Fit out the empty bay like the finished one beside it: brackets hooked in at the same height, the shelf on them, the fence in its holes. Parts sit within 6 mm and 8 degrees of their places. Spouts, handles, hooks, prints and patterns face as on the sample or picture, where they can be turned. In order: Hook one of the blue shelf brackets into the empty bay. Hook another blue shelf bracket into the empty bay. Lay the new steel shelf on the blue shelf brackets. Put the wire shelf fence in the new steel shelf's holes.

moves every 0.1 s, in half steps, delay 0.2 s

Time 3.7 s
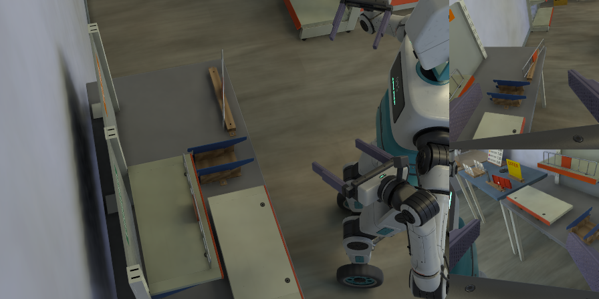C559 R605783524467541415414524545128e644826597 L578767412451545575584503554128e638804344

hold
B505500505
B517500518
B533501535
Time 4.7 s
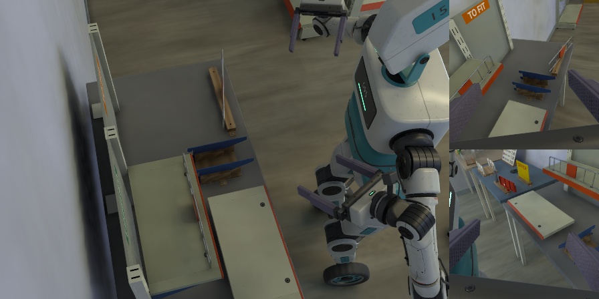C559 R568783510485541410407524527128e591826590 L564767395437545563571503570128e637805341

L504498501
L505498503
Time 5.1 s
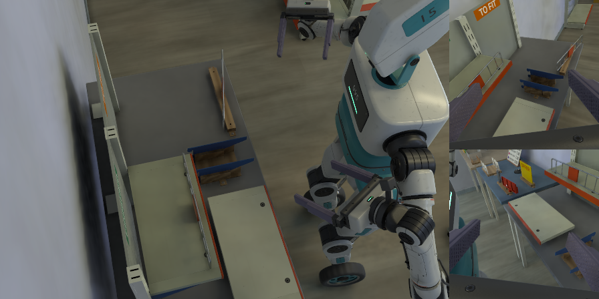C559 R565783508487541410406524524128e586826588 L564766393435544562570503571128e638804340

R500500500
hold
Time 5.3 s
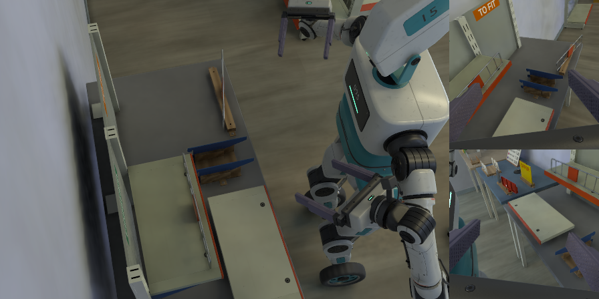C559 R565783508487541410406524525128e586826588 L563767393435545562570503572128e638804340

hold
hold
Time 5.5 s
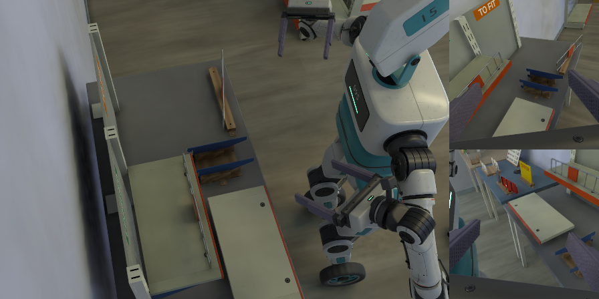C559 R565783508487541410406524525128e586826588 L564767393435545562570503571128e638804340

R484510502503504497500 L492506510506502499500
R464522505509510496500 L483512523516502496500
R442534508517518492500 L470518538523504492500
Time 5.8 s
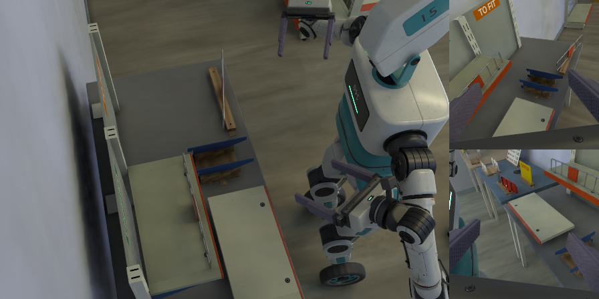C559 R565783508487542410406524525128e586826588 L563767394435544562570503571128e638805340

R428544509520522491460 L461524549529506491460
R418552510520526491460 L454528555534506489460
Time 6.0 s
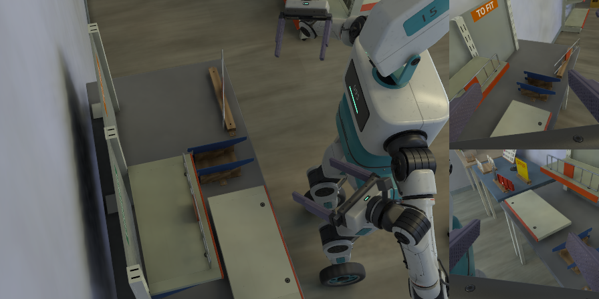C559 R561785508485544412407524529128e587826589 L562768396436542565571498571128e638806341

R414556511522528490460 L450528556536504487460
R417558512523530492500 L448528558534504486500
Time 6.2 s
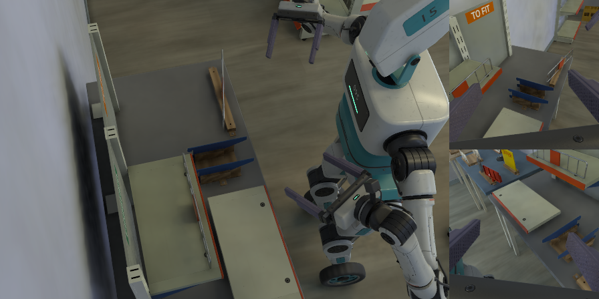C559 R554790509480552417411525538128e587823591 L558770401439538570572488569128e638808341

R418558512521530495460 L445530561533502484500
R422560511521532495460e487476507 L442532564532500480460
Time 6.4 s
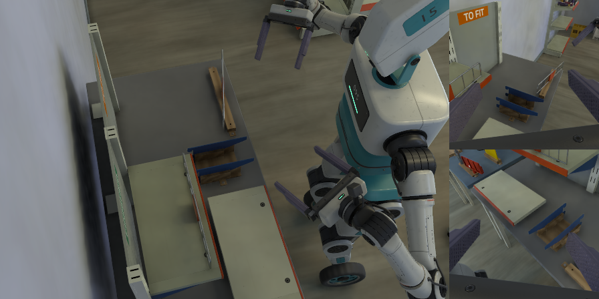C559 R542797511472561426418525551109e587817595 L551774409443529577572472564120e637810342

R424560510520532497460 L439530562530500478460
R436554508517528502460 L443528553521498478465
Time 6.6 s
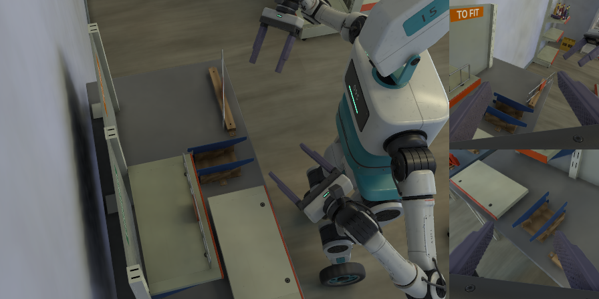C559 R534804512466567434425523562088e586814596 L545778416446524581570460559078e636807341

R450548504513526503460 L449526544515494478500e458470490
R453546503511526503476 L450522539513492478500e439512505
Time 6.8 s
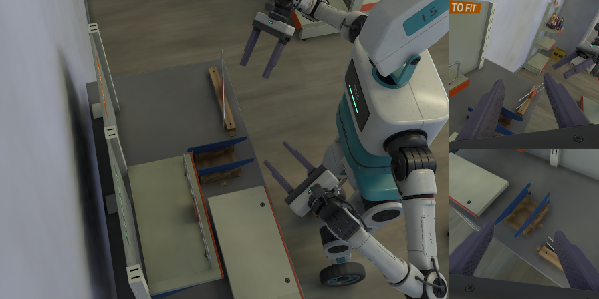C559 R526810513460572443432519571069e584813596 L539781423448520583567448554038e633801339

R449556502511528503500 L447522542508492473500e417528514
R443564504514530505500 L444526547503492468500e406516519
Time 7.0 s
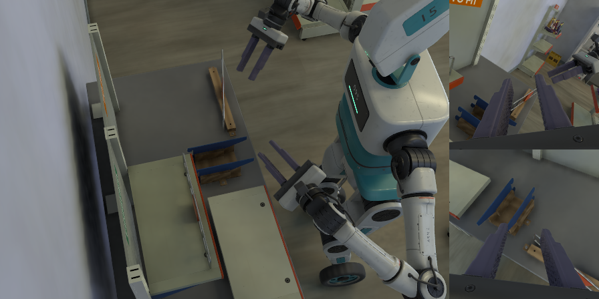C559 R521816514455574451439514578048e583814594 L533784427448520583561440552034e627802339

R445570501512532505500 L446534548496488466500
R452568497510530506500 L453542544490486467500
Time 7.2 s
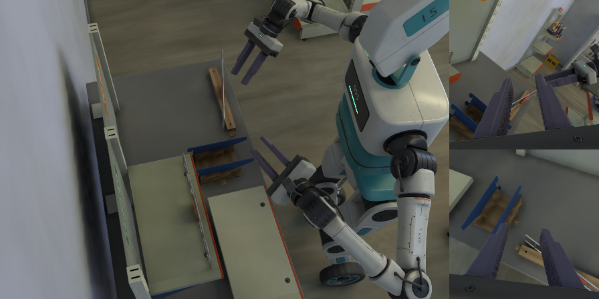C559 R515822514449576460448510585034e581816592 L528786432449524582553433552034e616805342

R469556491508524506500 L465550542485482471500
R484540485505516505500 L473560540480480476500
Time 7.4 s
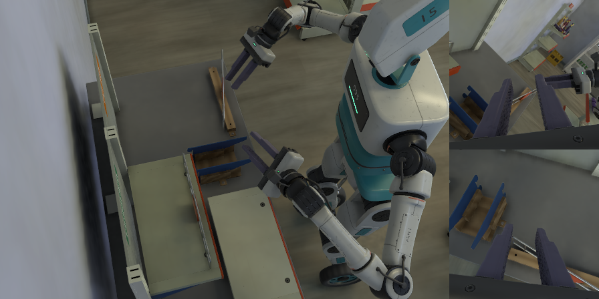C559 R510828514445576467455506589034e580818590 L523789436449530581544429555034e612804343

R495520489 L482564535474480480500
L490566533473480482500
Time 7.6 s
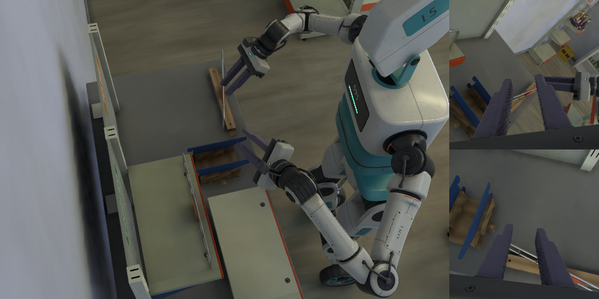C559 R506834513440576475464503593034e578822587 L519795441448540576533428561034e603804345

L496568532472478486500
R500500500 L501570529470478489500
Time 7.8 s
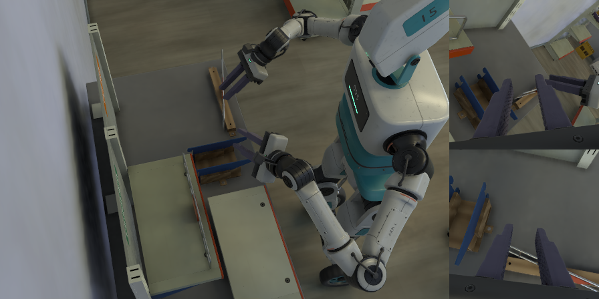C559 R506837512439576477467501594034e577823585 L517802445447551568523432569034e596803349

L504570526471480491500
L506570525469480491500
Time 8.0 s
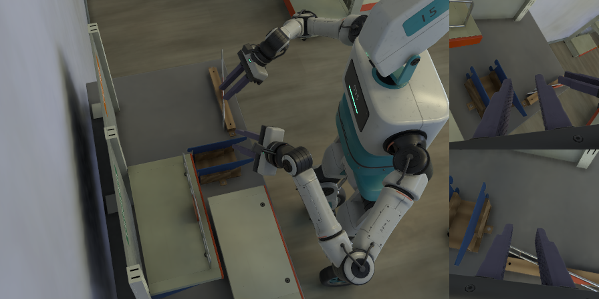C559 R506837512439576477467501594034e577823585 L517811450444562554511441580034e586803355

L510568524469480491500e437494561
L512568524468480494500e439488562
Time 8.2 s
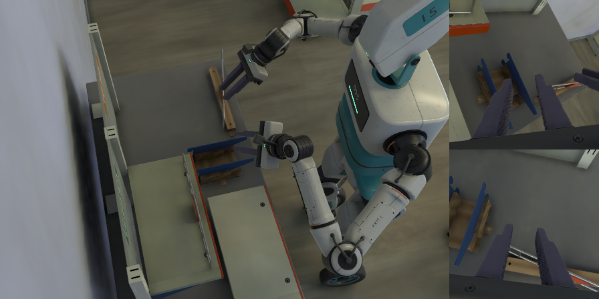C559 R506837512439576477467501594034e577823585 L517817452443568546505447585034e583803358

L515568521468482494500
L517568520468482494500
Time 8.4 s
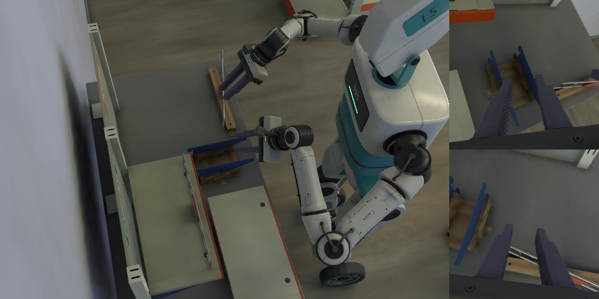C559 R505837512439576477467501594034e577824585 L518825454442575533497457590034e576803365

L517570518468482494500e453502586
L515572519468482496500e456484581
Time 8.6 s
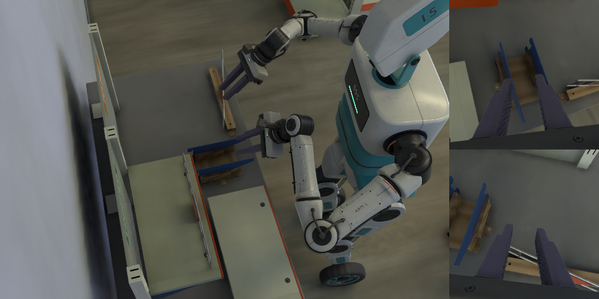C559 R505837512439576477467501594034e577823585 L520832457442579520490469595034e570802373

L506576515470484497500e460468574
L494578508475488498500e469464565
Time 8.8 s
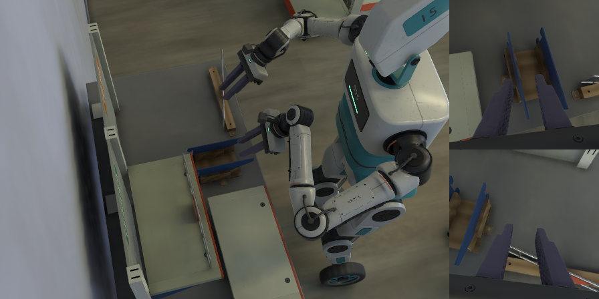C559 R505837512439576477467501594034e577823585 L522842459443582502481484597034e563801387

L486566501485492498500e481472542
L484546496493496498500e494490516
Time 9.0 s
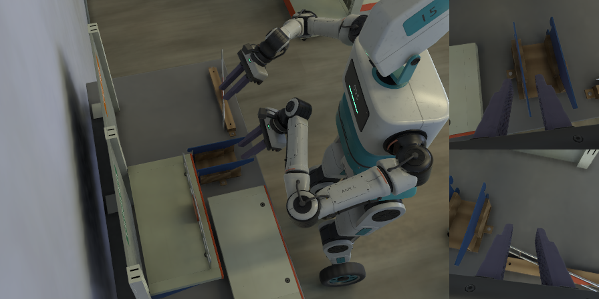C559 R506837512439576477467501594034e577824585 L522850461444582490475495597034e559797394

L491522496
hold
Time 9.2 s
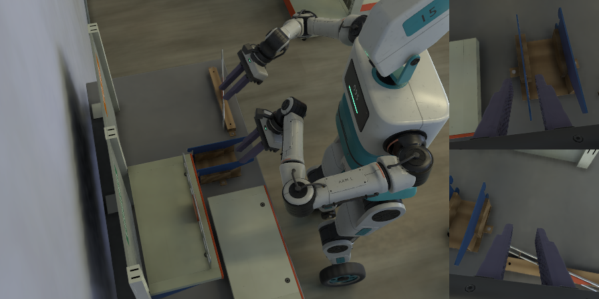C559 R505837512439576477467501594034e577823585 L521856461444581485473499596034e558796396

L500500502
L500500500
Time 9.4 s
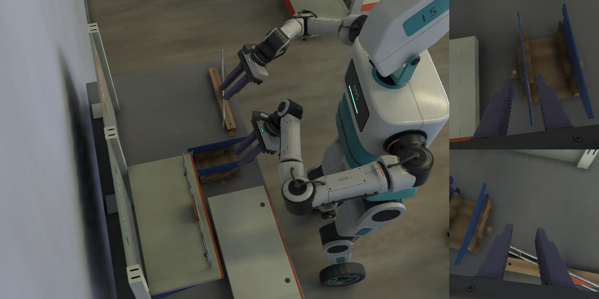C559 R505837512439576477467501594034e577823585 L519859460445582483472501596034e558796397

L498504499
L493518496502502500500
L486532493
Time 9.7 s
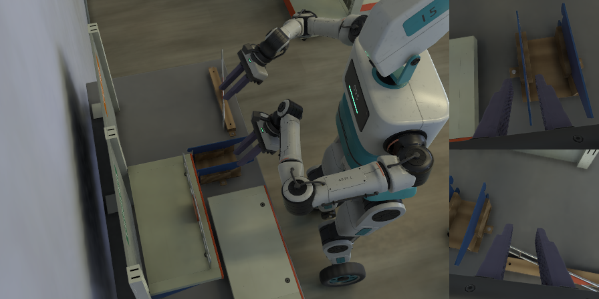C559 R505837512439576477467501594034e578823585 L519859460445582484472500596034e558796396

L480538493
L478538493
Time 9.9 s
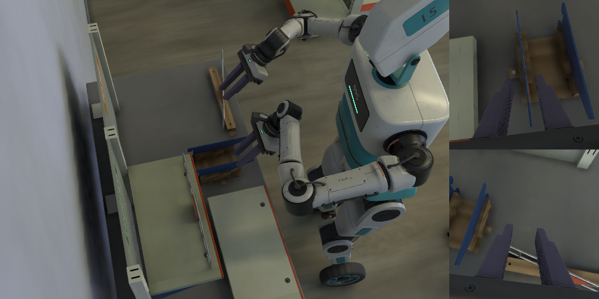C559 R506837512439576477467501594034e578823585 L518861460445582485473500596034e559798395

L480532495
L484524496
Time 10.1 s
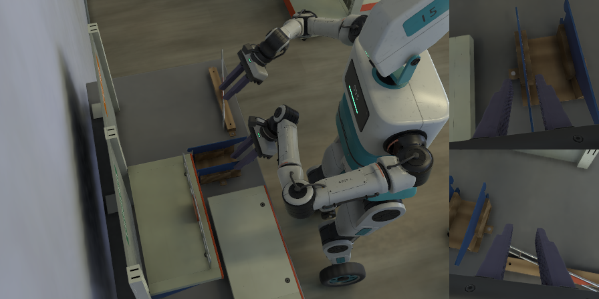C559 R506837512439576477467501594034e578823585 L517865459445582485473500596034e559799395

L491514498
hold
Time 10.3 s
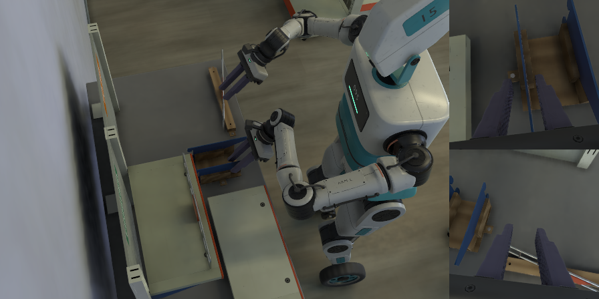C559 R506837512439576477467501594034e578823585 L514868458445582485473500596034e559800395

hold
L500500500500500502466
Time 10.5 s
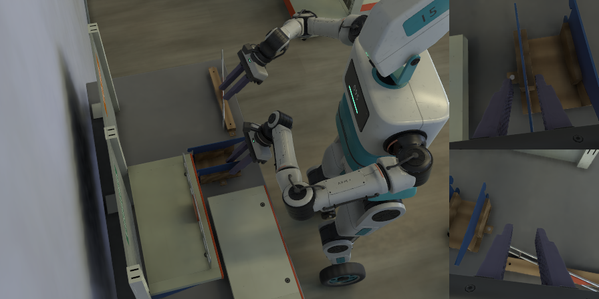C559 R505837512439576477467501594034e578823585 L513870458445582485473500596034e560801395

hold
hold
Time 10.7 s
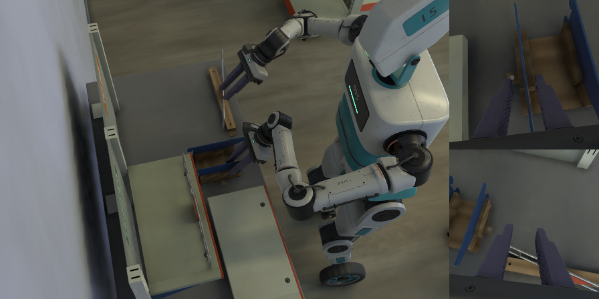C559 R506837512439576477467501594034e578823585 L513870458445582485473500596034e560801395

hold
hold
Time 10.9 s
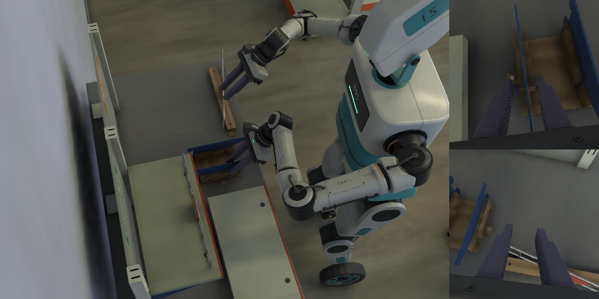C559 R505837512439576477467501594034e578823585 L513870458444582485473499596034e560801395

hold
hold
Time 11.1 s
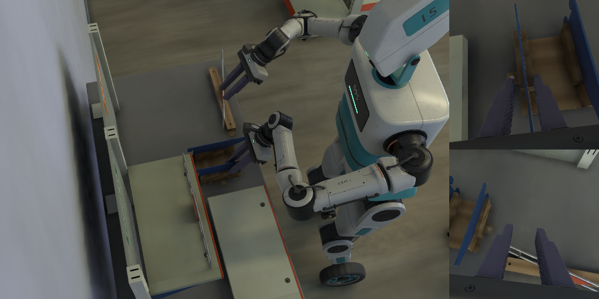C559 R505837512439576477467501594034e578823585 L513870458444582485473499596017e560801395

L501500496500500498500
L501496496
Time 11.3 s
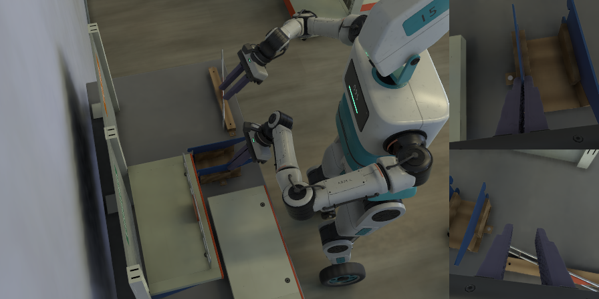C559 R505837512439576477467502594034e578823585 L513870459444582485473499596003e560801395

L501480496
L499460496
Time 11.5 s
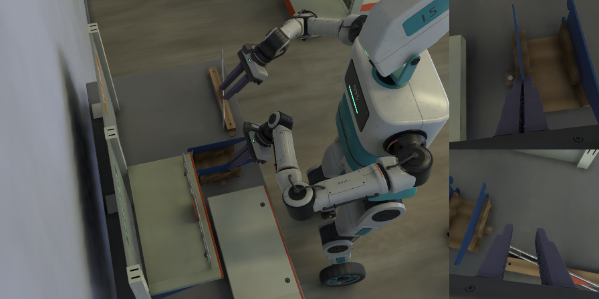C559 R505837512439576477467502594034e578823585 L513870459444582486473499596003e560801395

L497440495
L491430496
